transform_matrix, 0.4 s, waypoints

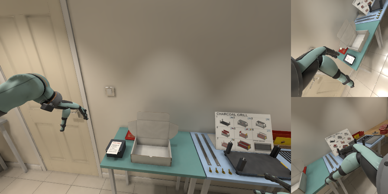R 476 -276 292, 59 69 -43, 77 -64 2, 81, tips 13 -10 103, 18 89 104, 3 90 105. L 365 445 459, -4 2 -100, -99 15 4, 81, tips 13 10 103, 18 -89 104, 3 -90 105. Base. Head 20 21. Camera 83 31 734, 88 31 -37, 34 -94 0
right matrix: 0.262 0.767 0.586 0.476 0.343 -0.641 0.687 -0.276 0.902 0.021 -0.431 0.292; gripper: 0.081; thumb: 0.013 -0.010 0.103; index: 0.018 0.089 0.104; middle: 0.003 0.090 0.105
left matrix: -0.153 -0.987 -0.040 0.365 -0.988 0.152 0.015 0.445 -0.009 0.042 -0.999 0.459; gripper: 0.081; thumb: 0.013 0.010 0.103; index: 0.018 -0.089 0.104; middle: 0.003 -0.090 0.105
base: 0.000 0.000 0.000
head: 0.342 0.367

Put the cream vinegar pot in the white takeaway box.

right matrix: 0.255 0.771 0.583 0.476 0.346 -0.636 0.690 -0.276 0.903 0.026 -0.429 0.292
left matrix: -0.490 -0.871 -0.032 0.331 -0.872 0.488 0.046 0.486 -0.025 0.051 -0.998 0.333
